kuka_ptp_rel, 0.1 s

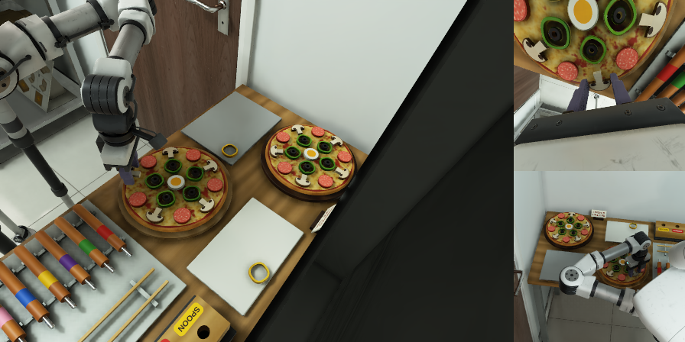R joints -43 96 83 141 80 90 90, 509 -141 68, -1 1 -100, -14 -99 -1, 40. Torso joints 563. Base. Camera 669 -612 674, 17 59 -79, 98 -14 11

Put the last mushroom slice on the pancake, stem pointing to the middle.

PTP_REL {A1 0.07, A2 -0.41, A3 1.20, A4 0.17, A5 1.20, A6 -0.46, A7 -0.14}
GRIP(39.0)
